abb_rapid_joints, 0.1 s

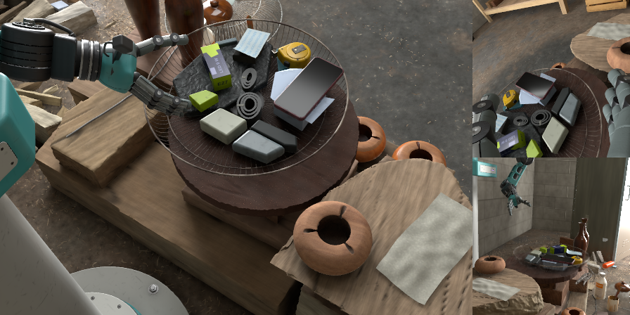R joints -40 101 118 73 -15 -123, 396 -55 663, 61 -69 -39, -79 -52 -32, 102, tips 0 -59 123, 19 58 124, 0 58 124, -19 58 124. Camera -34 -481 1302, 44 34 -83, 54 -84 -5
MoveAbsJ [-39.6,100.6,118.4,72.9,-15.5,-123.3], vmax, fine, tool0;
g_MoveTo 102.4;
Set_thumb [0.0,-58.7,123.4];
Set_index [19.3,58.5,124.1];
Set_middle [0.0,58.5,124.1];
Set_ring [-19.3,58.5,124.1];

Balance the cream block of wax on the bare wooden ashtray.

MoveAbsJ [-33.5,96.8,113.2,64.6,-20.7,-132.6], vmax, fine, tool0;
g_MoveTo 99.8;
Set_thumb [0.0,-57.7,121.4];
Set_index [19.3,55.5,123.1];
Set_middle [0.0,55.5,123.1];
Set_ring [-19.3,55.5,123.1];
